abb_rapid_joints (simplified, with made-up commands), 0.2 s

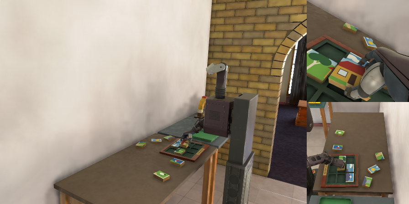R joints 49 81 -97 129 -2 -32 102, 358 -217 63, 6 32 -95, 100 5 8, 36, tips 13 7 104, 13 73 105, 5 38 53, -8 35 47, -18 35 43. Torso joints 691. Base. Camera -389 1450 767, 52 -83 -21, -84 -54 3
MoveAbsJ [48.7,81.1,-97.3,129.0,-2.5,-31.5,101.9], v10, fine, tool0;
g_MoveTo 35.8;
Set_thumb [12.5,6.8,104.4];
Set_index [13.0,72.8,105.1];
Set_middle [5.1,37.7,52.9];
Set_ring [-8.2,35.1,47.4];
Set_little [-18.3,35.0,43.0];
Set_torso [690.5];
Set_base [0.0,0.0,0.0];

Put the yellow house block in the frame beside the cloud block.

MoveAbsJ [48.2,80.7,-97.3,128.4,-3.2,-31.4,102.4], v20, fine, tool0;
g_MoveTo 20.8;
Set_thumb [12.8,19.8,103.5];
Set_index [13.8,60.2,104.3];
Set_middle [5.1,37.7,52.8];
Set_ring [-8.2,35.2,47.2];
Set_little [-17.9,34.2,43.6];
Set_base [0.0,-0.1,0.0];
